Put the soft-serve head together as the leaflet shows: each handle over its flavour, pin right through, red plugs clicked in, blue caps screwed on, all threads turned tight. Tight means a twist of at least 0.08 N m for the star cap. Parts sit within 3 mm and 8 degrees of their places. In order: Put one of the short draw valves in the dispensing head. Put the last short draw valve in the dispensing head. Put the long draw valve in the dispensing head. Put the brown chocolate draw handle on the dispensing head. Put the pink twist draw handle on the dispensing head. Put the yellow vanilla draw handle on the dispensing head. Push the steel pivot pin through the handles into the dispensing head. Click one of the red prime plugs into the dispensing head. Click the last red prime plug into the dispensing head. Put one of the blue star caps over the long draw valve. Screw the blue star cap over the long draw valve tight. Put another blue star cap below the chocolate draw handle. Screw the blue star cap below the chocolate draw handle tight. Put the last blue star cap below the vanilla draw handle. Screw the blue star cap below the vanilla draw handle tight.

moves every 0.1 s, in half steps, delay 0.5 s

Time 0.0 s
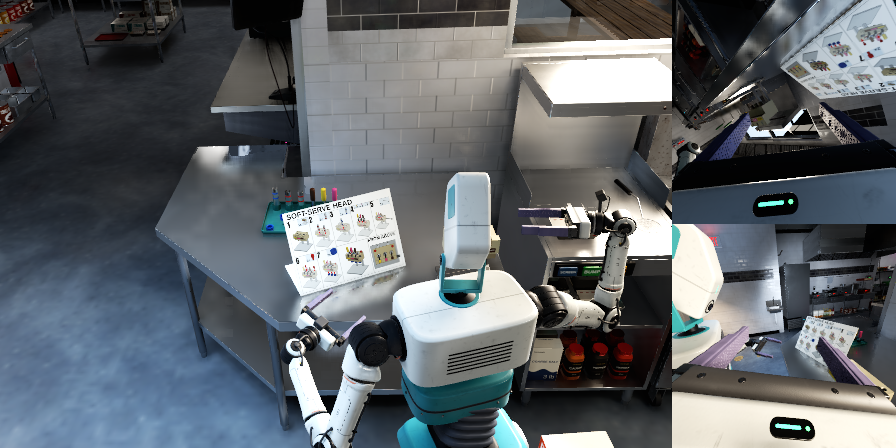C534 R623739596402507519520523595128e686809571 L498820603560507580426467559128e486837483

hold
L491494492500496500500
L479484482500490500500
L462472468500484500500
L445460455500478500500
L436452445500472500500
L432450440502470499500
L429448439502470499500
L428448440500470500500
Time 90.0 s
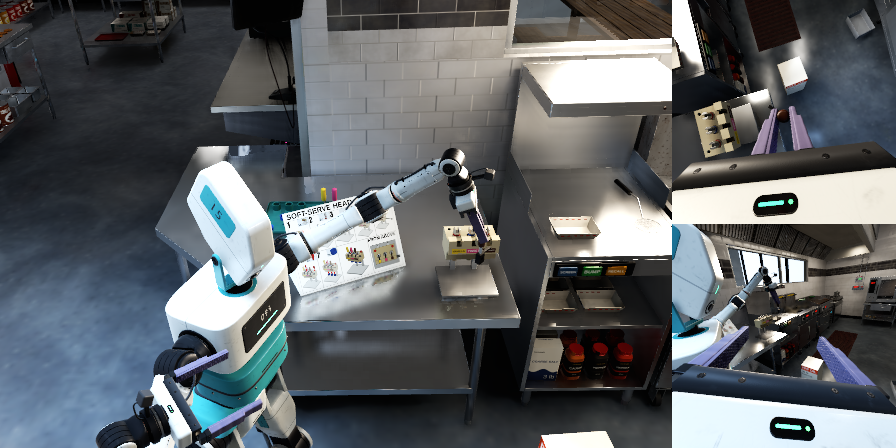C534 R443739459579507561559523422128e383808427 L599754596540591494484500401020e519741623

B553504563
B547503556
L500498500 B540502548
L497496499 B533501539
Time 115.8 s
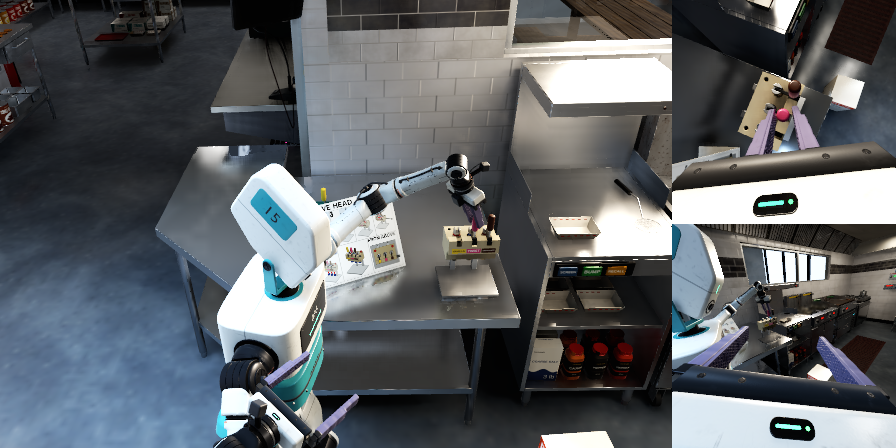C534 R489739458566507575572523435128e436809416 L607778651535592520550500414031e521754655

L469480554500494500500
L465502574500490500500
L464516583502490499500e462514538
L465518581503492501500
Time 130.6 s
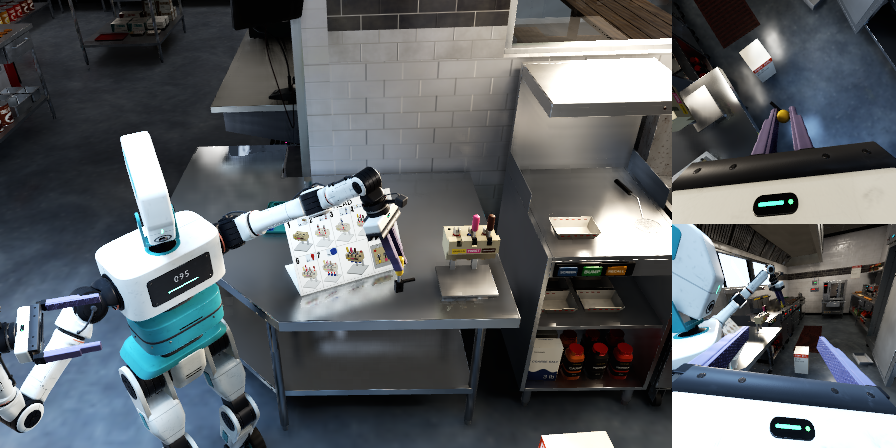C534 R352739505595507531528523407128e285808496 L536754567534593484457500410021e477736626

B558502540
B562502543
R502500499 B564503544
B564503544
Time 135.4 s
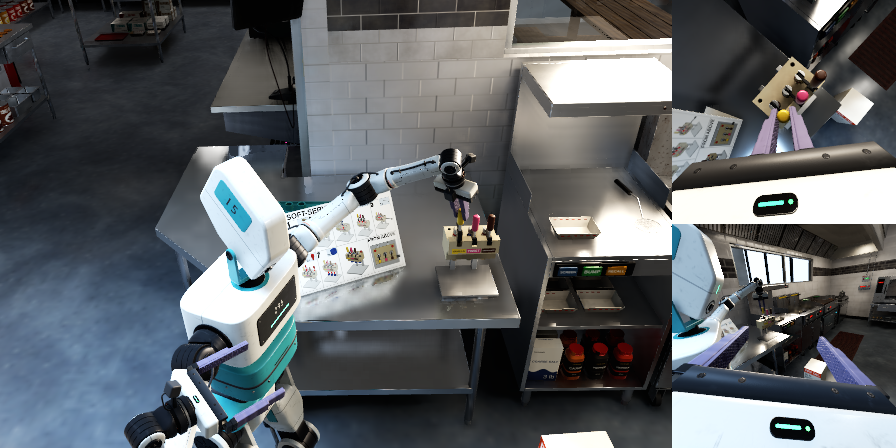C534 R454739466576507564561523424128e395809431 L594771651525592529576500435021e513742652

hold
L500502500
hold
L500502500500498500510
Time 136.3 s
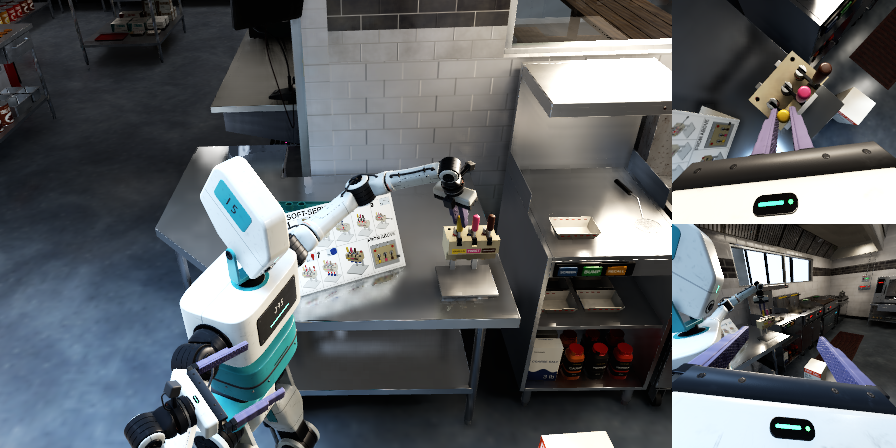C534 R454739465576507564561523424128e395809431 L594778651525592529576500435021e512745655

L500496500
L499484498
L496468495
L493452492
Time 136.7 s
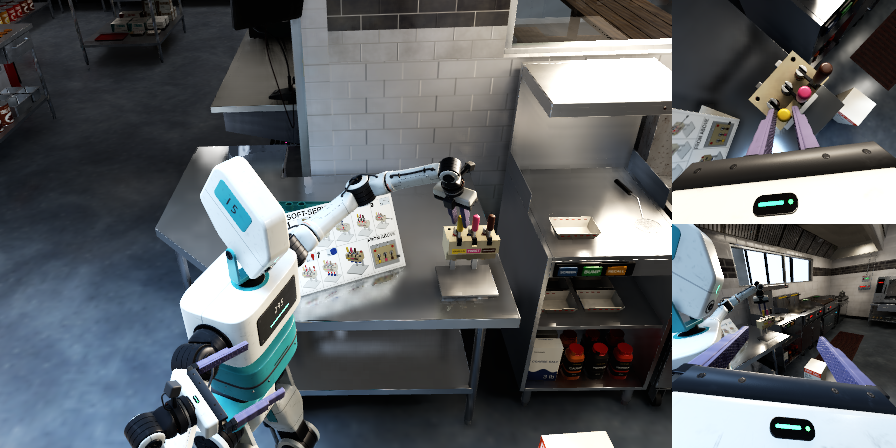C534 R454739465576507564561523424128e395809431 L594778651525592529577500436031e512745654

L493440492
L494436494
L497436497
L500448500
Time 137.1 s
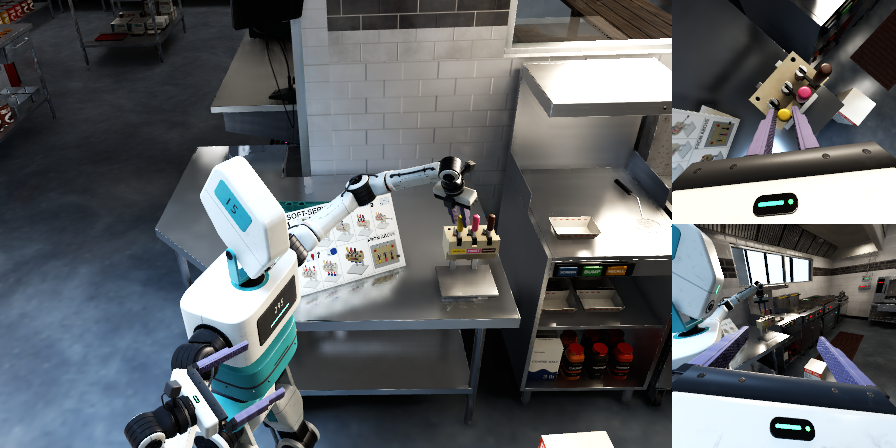C534 R454739466576507564561523424128e395809431 L594777651525592529577500436031e512744654

L503464501
L503482503
hold
hold
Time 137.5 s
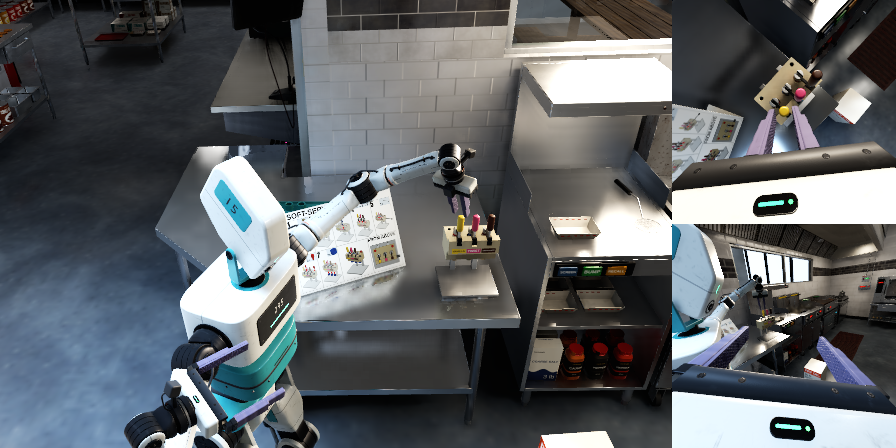C534 R454739465576507564561523424128e395809431 L593764650525592529577500436031e513739649

L500500500
B499500501
B493500506
B483500515
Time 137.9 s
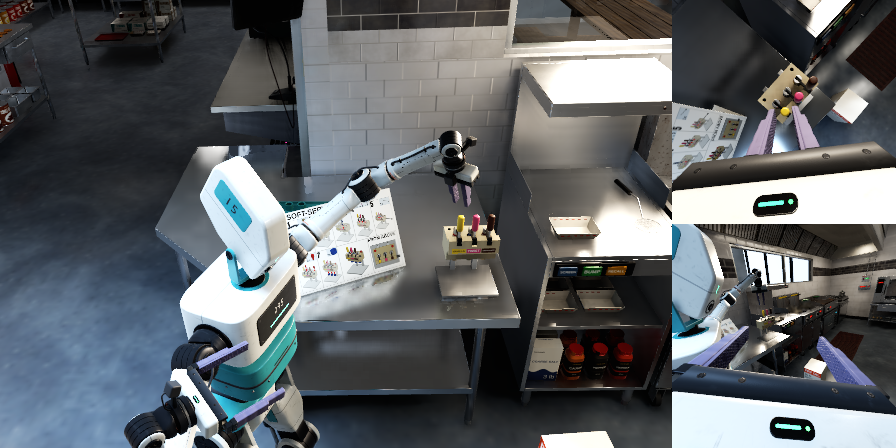C534 R454739465576507564561523424128e395809431 L593756650525593529577500436031e514734644

B471499526
L494498506 B460499537
R497498503 B450498545
L497498503 B443497552
R498500501 L496498501 B439497556
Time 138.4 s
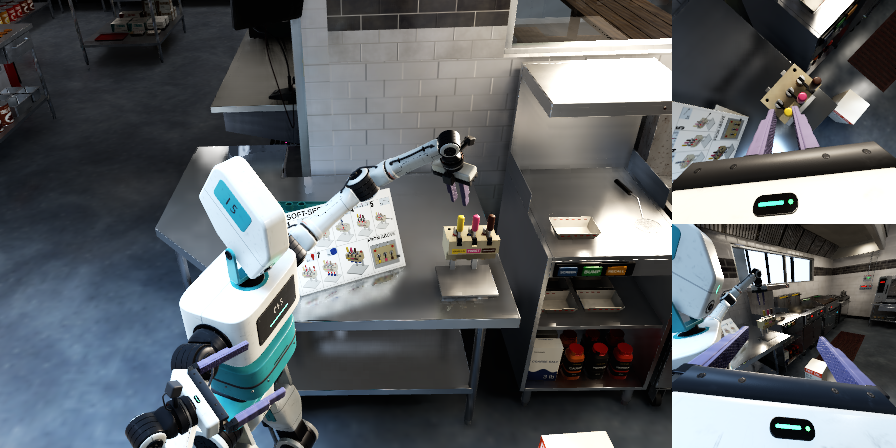C534 R454739466575507565562523425128e395809432 L590756653524592530578500437031e513734645

B438497558
B438497558
B440497555
B445497551
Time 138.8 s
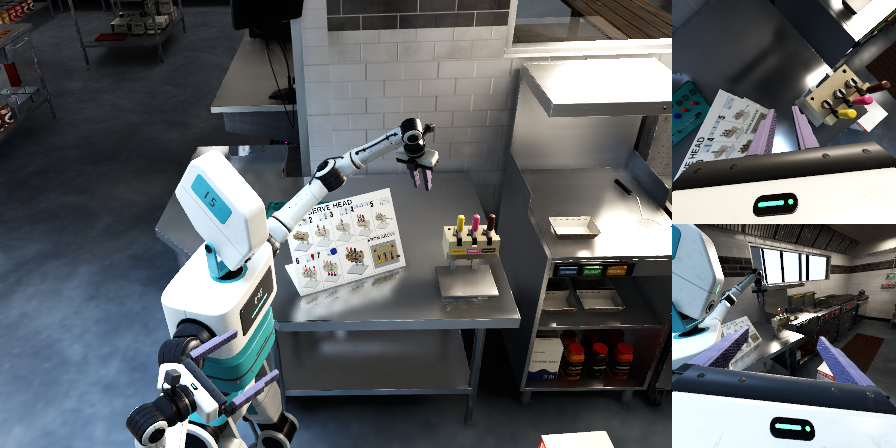C534 R448739477568507573570523432128e393809436 L565756676521592532584500445031e487734661

B452497544
B461498536
B472499526
L506502498 B484500516
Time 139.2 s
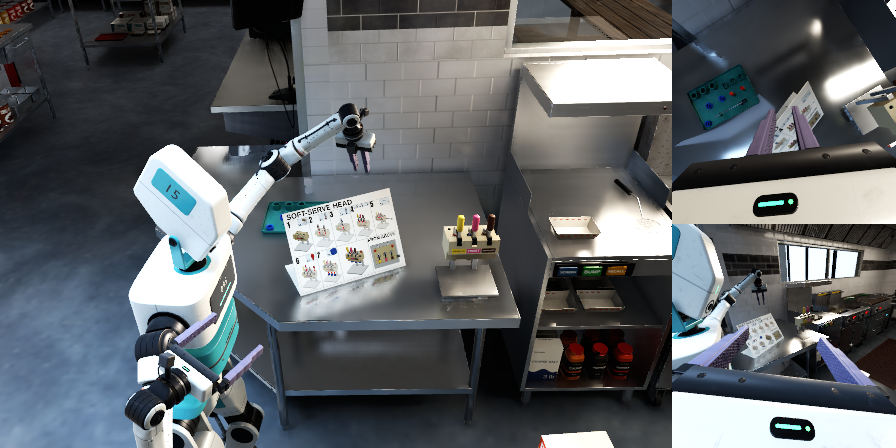C534 R434739494553507585582522447128e388809443 L508756713515592535593500463031e441734681

R503502497 L508502498 B496500504
B509500492
B518500483
B518500483
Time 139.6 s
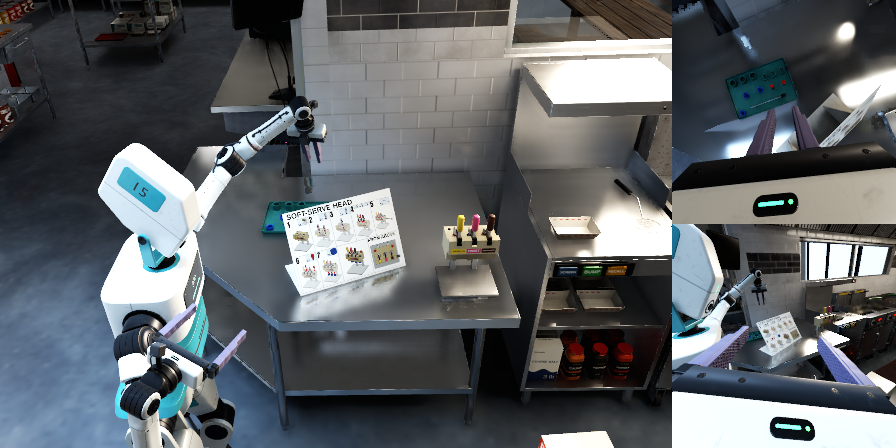C534 R423739503542507590588522457128e384809447 L471756728511592537597499474031e403734690

R503500501 B509500492
hold
hold
hold
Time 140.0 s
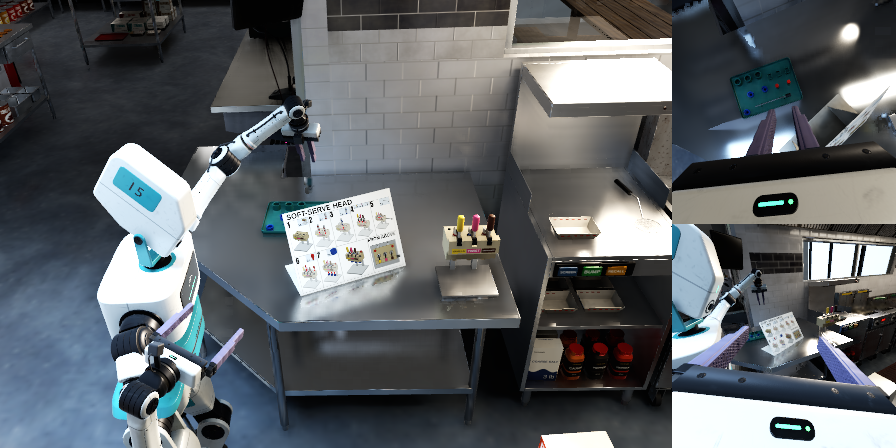C534 R422739503542507591588522458128e384809447 L469756729510592537597499475031e398734691

hold
hold
hold
L500518506501510502500
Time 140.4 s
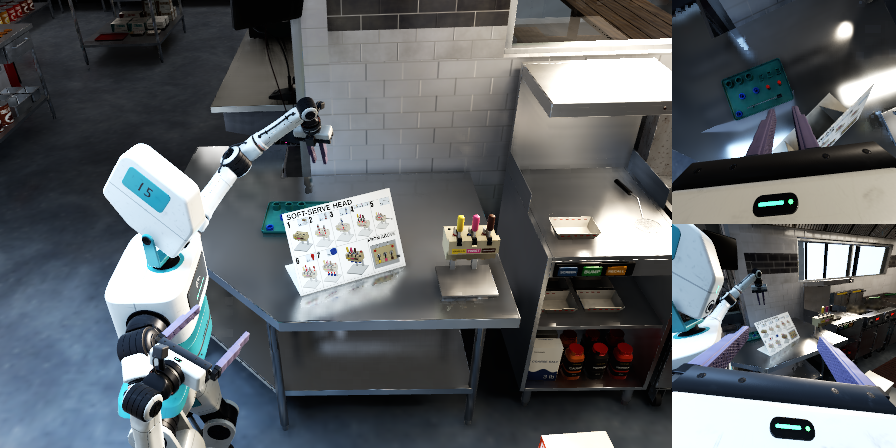C534 R425739502544507590587523456128e385809446 L477756727510592537596500473031e407734689

L500540513501520504500
L498558520502528506500
L499564521502534506500
L498568520502536506500
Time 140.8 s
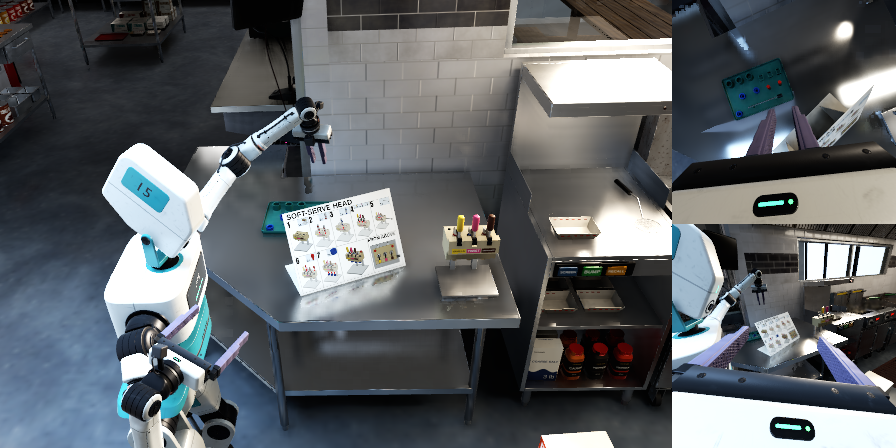C534 R425739502544507590587523456128e385809446 L476756727511592537596500473031e407734689

L498570520502536506500
L499570521502536508500
L499570521502536508503
L499570521502536506500
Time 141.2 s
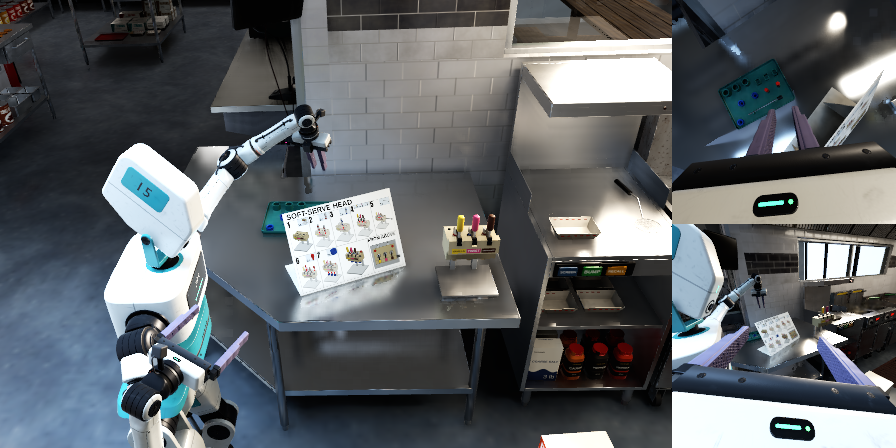C534 R425739502543507590587523456128e385809446 L476765730514592536590503457031e403739694

L499570521502536506500e470526516
L498570520502536506500
L498568520502536506500
L499570521504534507500
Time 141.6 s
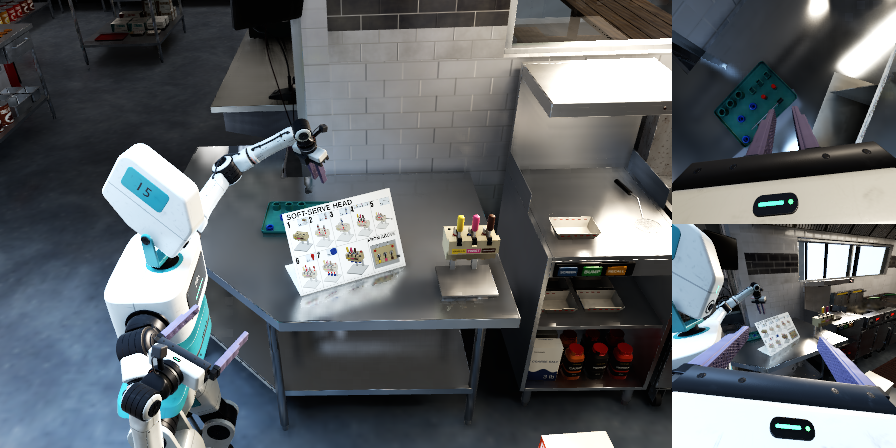C534 R425739502543507590587523456128e385809446 L475781735518592534574509434031e396749701

L499570521504534505500
L498570520502536506500
L496568520502536506500
L498568520502536506500
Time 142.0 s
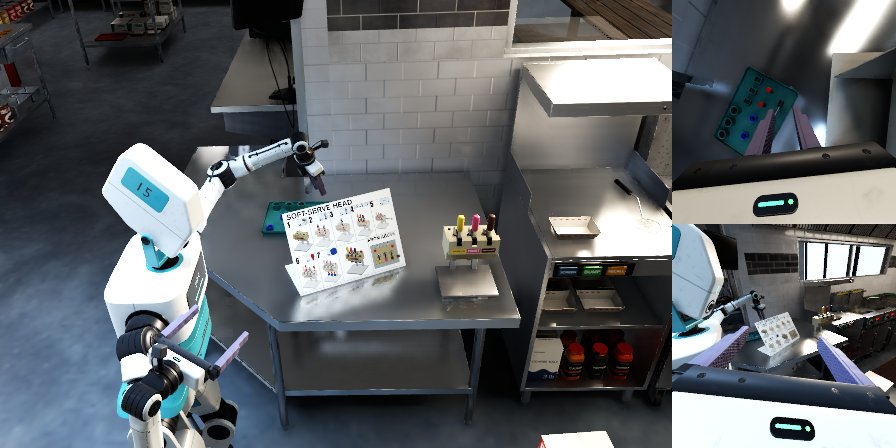C534 R425739502543507590587523456128e385809446 L475797739523593529553513416034e390756705

L498570520504536507500
L498568520504534505500
L500564519501530504500
L502554514501518504500
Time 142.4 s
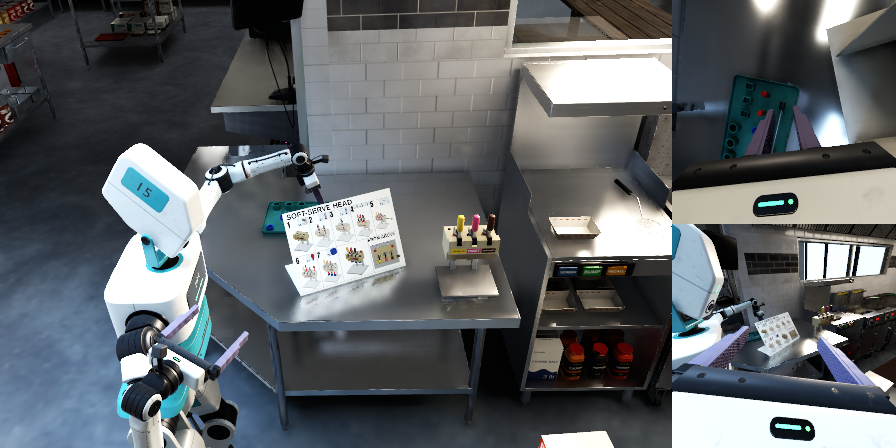C534 R424739502544507590587523456128e385809446 L475812744526594524527517405034e386761706

L507540508
L508520504
L503506501
hold
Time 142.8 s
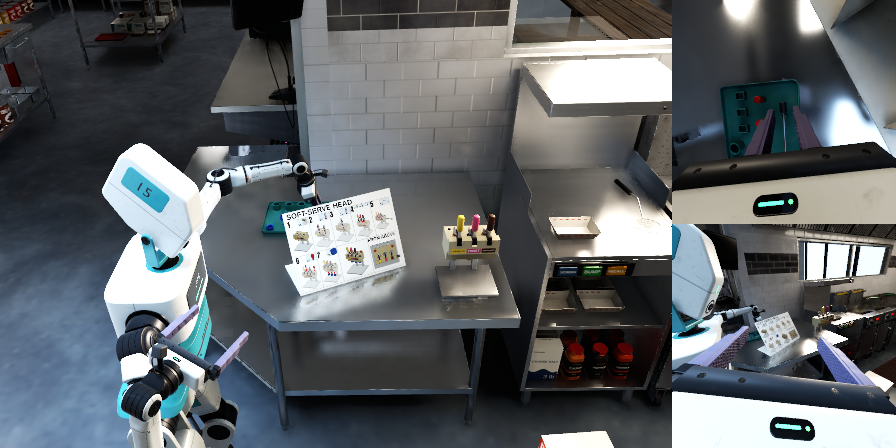C534 R425739502544507590587523456128e385809446 L474826748527594520503520402034e386764707

hold
L504512505500502500500
L507524508
L509532508e518498492
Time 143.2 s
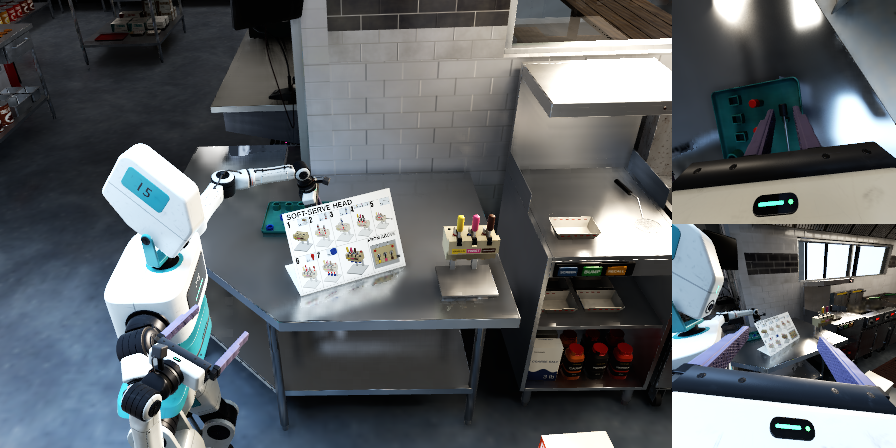C534 R425739502544507590587523456128e385809446 L475835750527595518495520402034e389765706

L511534507
L509530508
L506526506
L505514503
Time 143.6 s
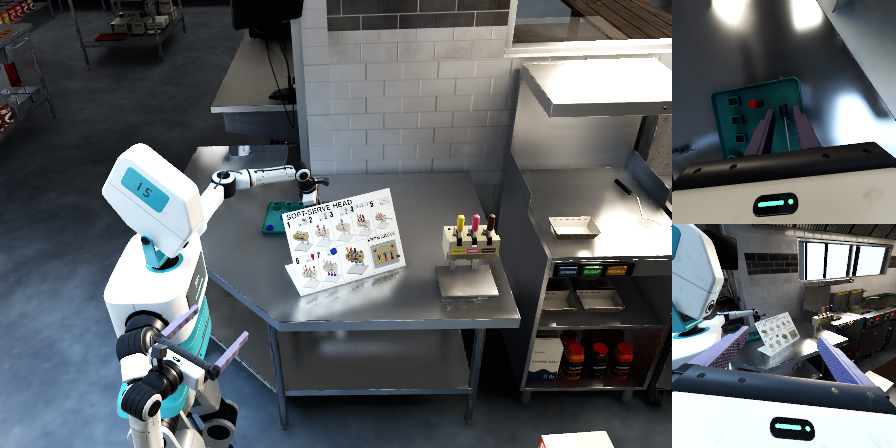C534 R424739502544507590587523456128e385809446 L476837751527595518494520402034e390766706

hold
hold
L498500501502500499467
hold
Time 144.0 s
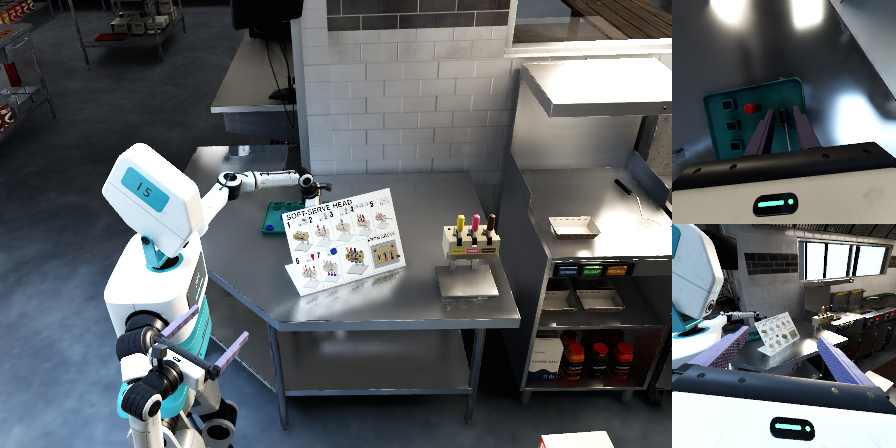C534 R425739502544507590587523456128e385809447 L477843752527595518494520402034e394766704

hold
hold
hold
hold
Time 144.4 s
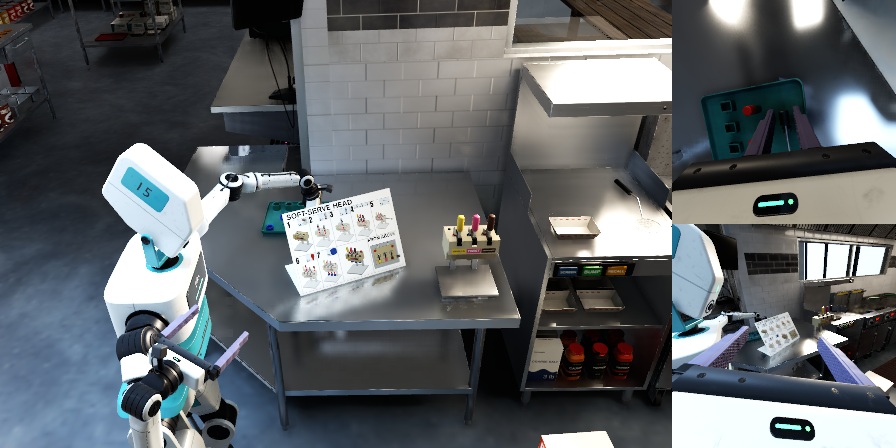C534 R425739502544507590587523456128e385809447 L478845752527595518494521402034e396767704

hold
hold
L500480500
L500460500
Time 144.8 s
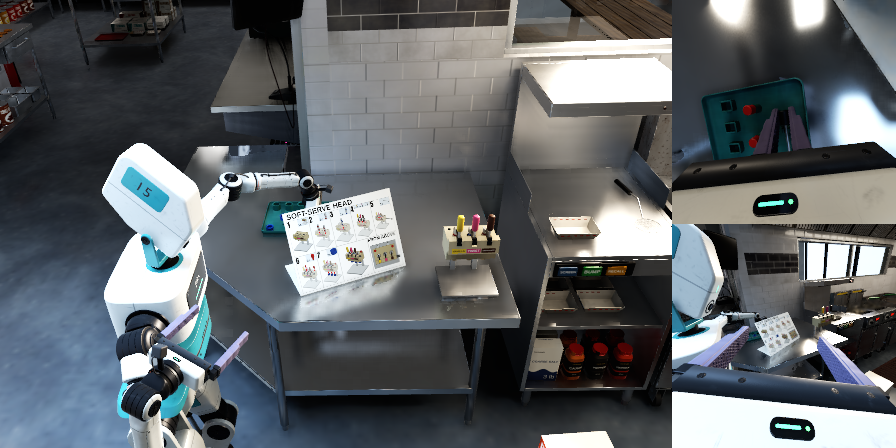C534 R425739502544507590587523456128e385809447 L478845752527594519494521402017e395767704

L499442498
L496432495
L490422489
L484414482
L480408477
L477404476
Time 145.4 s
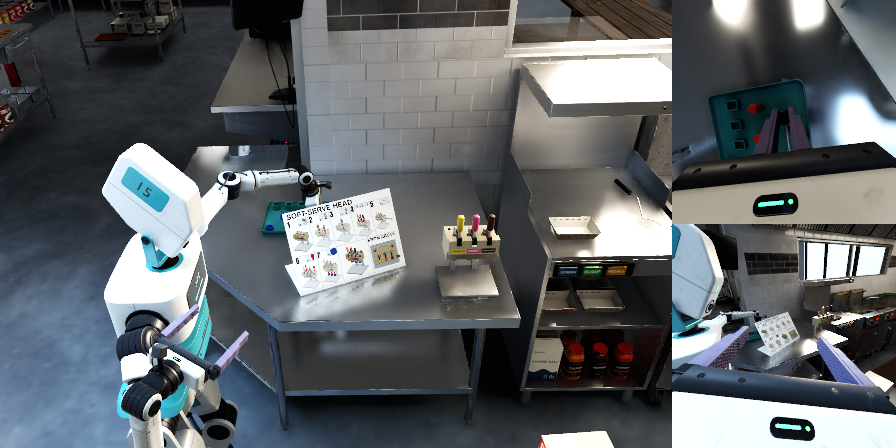C534 R425739502544507590587523456128e385809447 L478841753527594519494521402017e394766704

L477402474
L477402474e489476499
L477402474e497474499
L479400473
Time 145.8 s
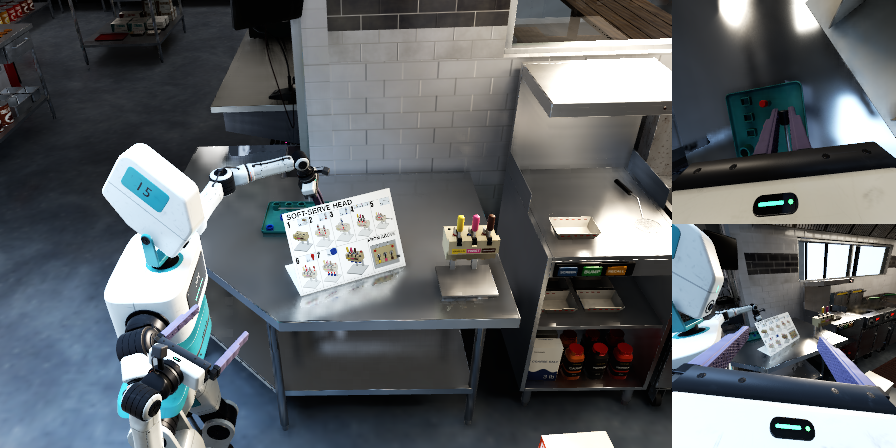C534 R425739502544507590587523456128e385809447 L475821750527594519494521403017e389763706

L479406475
L480412477
L486432482
L490456489
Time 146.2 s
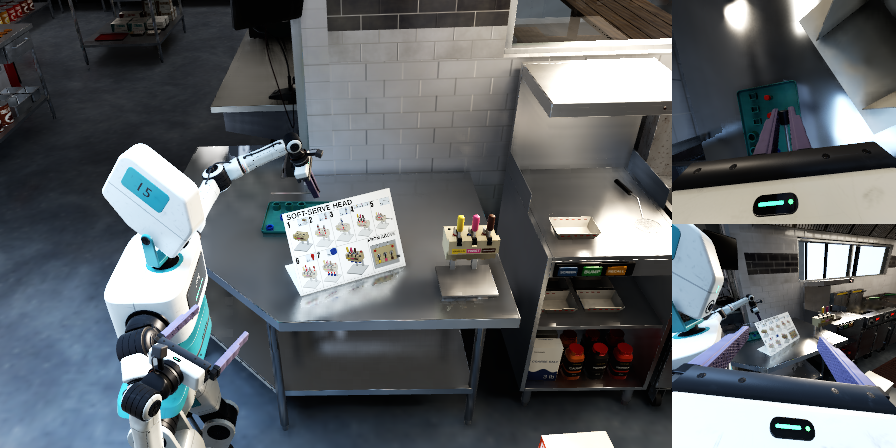C534 R425739502544507590587523456128e385809446 L470800744528594519494521402017e384760707

L496478493
hold
hold
L500500500
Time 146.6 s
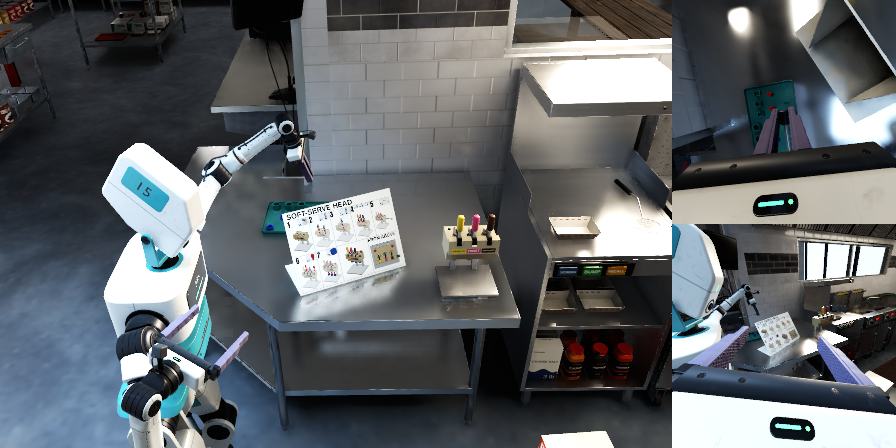C534 R425739502544507590587523456128e385809447 L465779739528594519494521402017e385755706

B500500499
B505500492
B514500479
L506500498 B523499464
B531499451
R501502497 L505500496 B538498441
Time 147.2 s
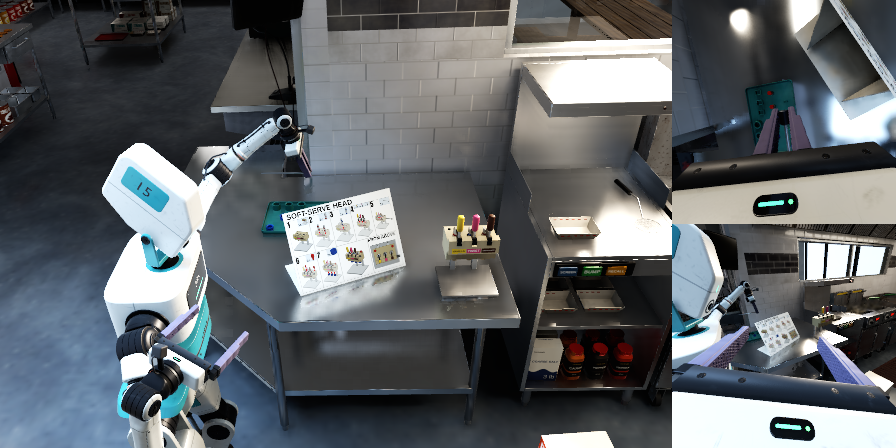C534 R425739502544507590587523456128e385809447 L465775737527594519494521402017e386752705

R499500498 L503500497 B543497434
B544497431
B544497431
B542498434
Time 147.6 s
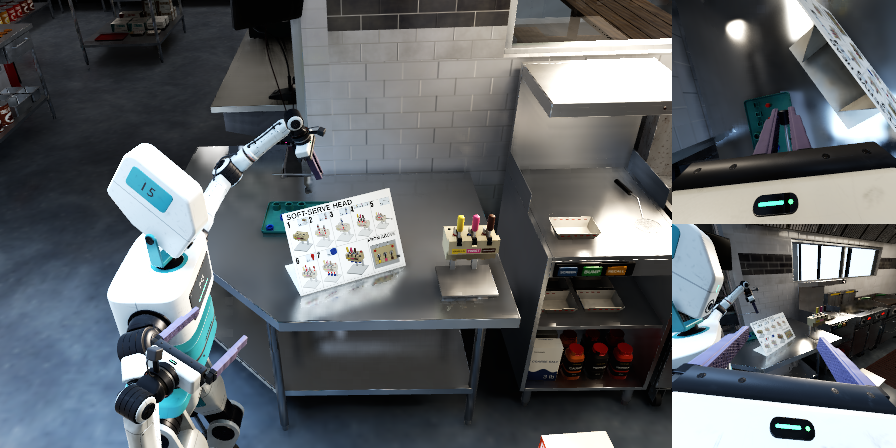C534 R425739498549507587584522451128e382809445 L480775730529594517488521403017e400752703

B537498441
B531498451
B523499464
L494498502 B514500478
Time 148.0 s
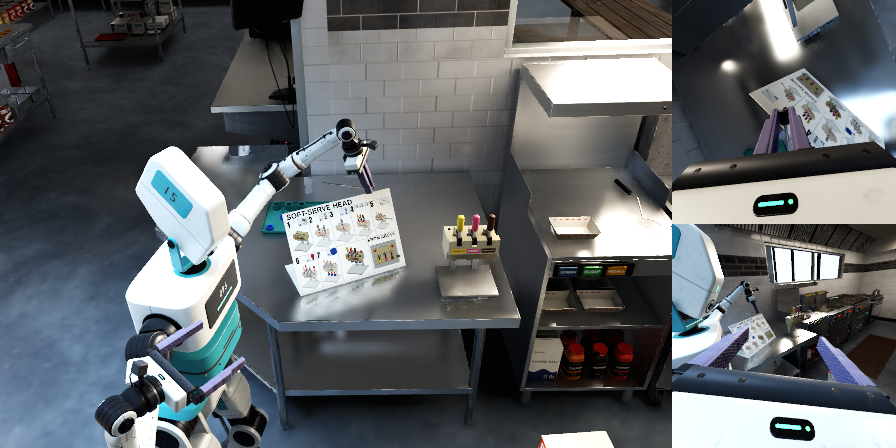C534 R428739485563507577574523437128e375809440 L522775705531594512472521406017e444752689

L496498506
R499498504 L496498508 B505500502
R499500503 B511500509
B520500514
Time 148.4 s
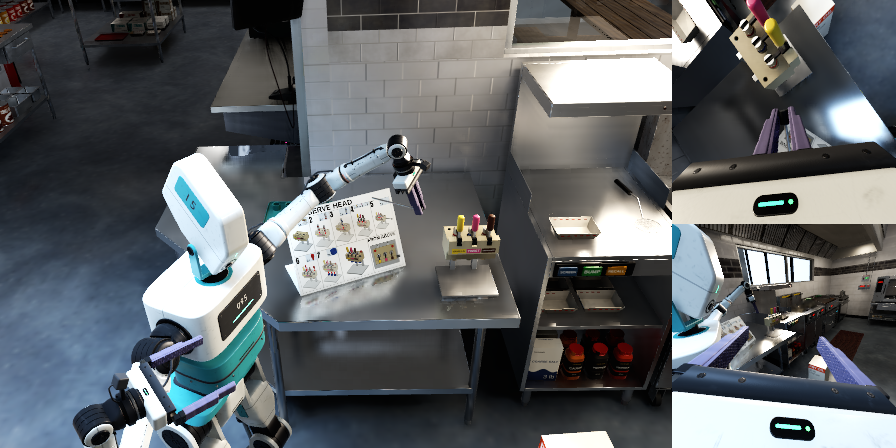C534 R428739469578507562559523423128e368809437 L566775664532595506453521415017e481752669

B529500519
B537501525
L500500500 B543501530
R504500501 L501502502 B548502533
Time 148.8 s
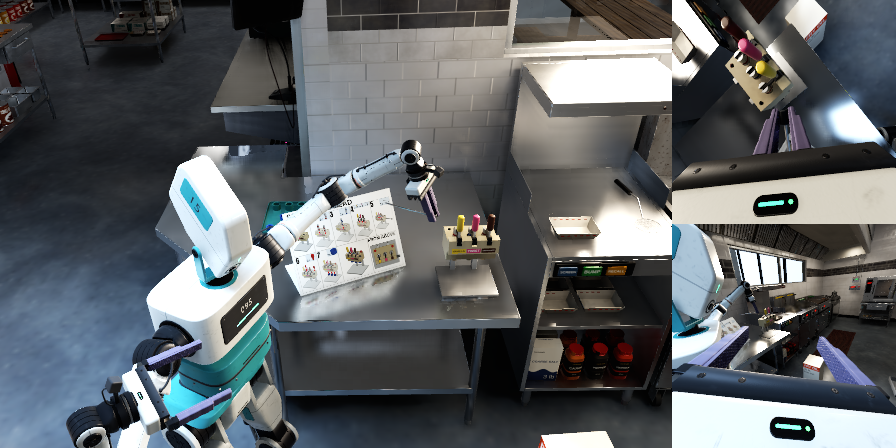C534 R427739467580507559557522421128e367809436 L572775657533594504450521416017e488752664

B554502537
B559502541
B562502543
L500500500 B565503545
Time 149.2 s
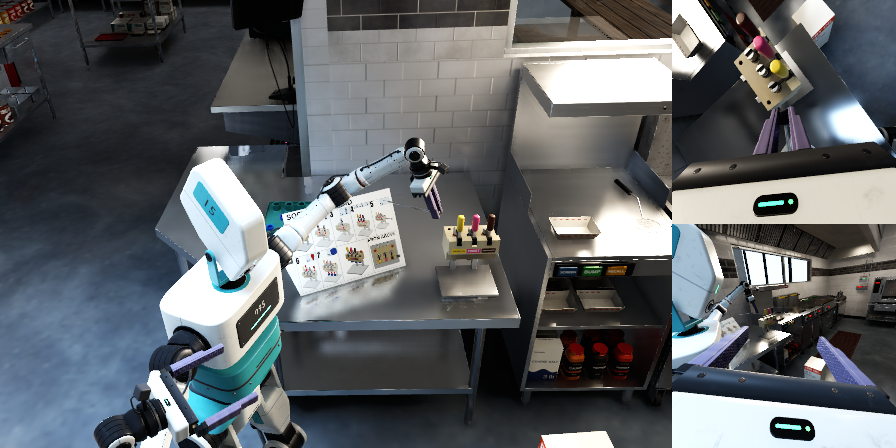C534 R443739463577507564561522424128e385809429 L577775662533594506455521413017e492752664

B568503547
B569503548
B569503548
B568503548
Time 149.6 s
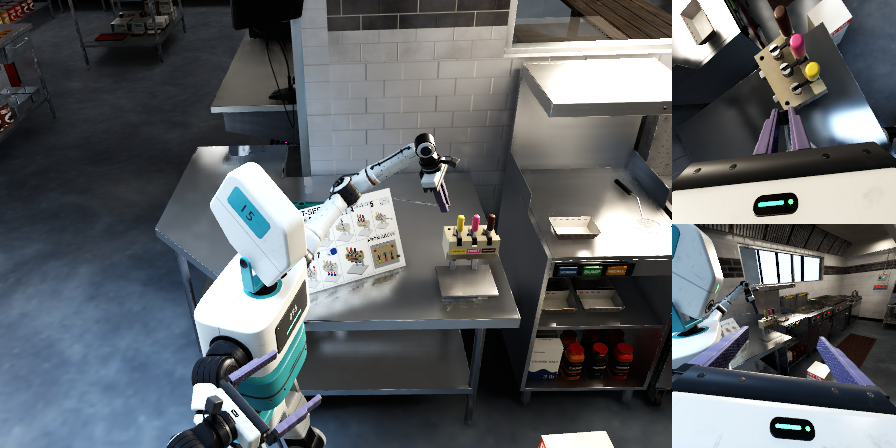C534 R476739459569507572570522432128e421809418 L585775672532594510465521409017e501753664

B567503547
B564503545
B561503542
B557502539
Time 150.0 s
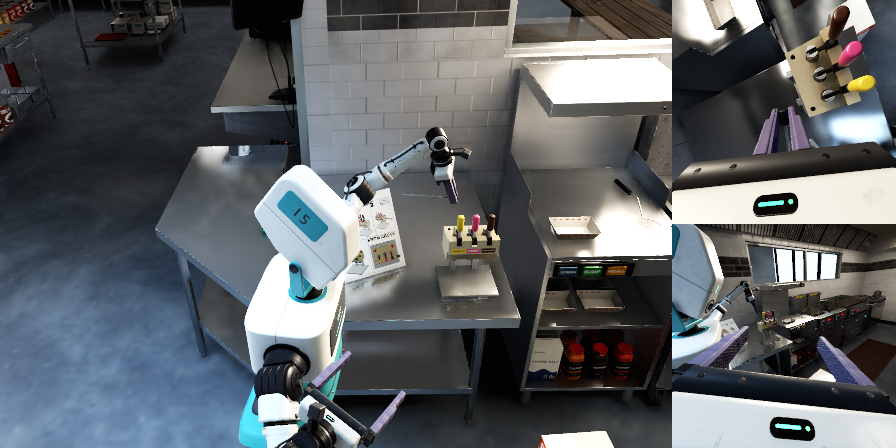C534 R518739459557507582579523443128e469809411 L595775685530594514478521405017e512753666

B551502536
B545501532
B539501528
B533501523
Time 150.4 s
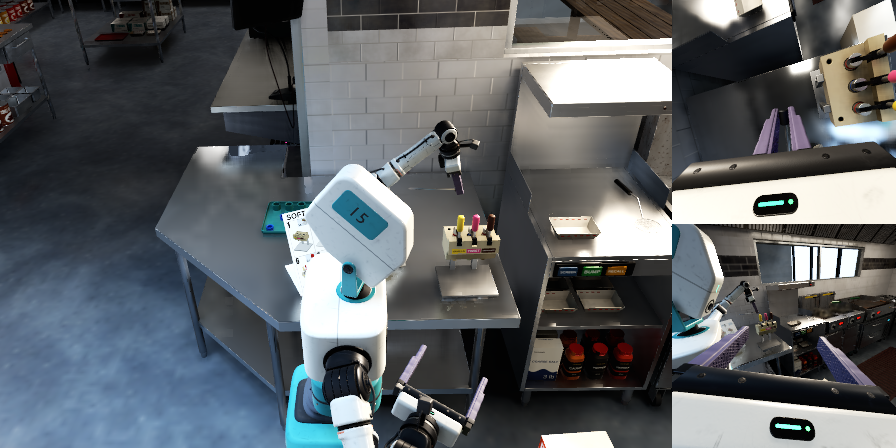C534 R559739465545507589586523455128e517809411 L602775701528594518492521403017e523753669

L500498500 B526500518
R497500499 L502500499 B517500512
B509500506
R495498497
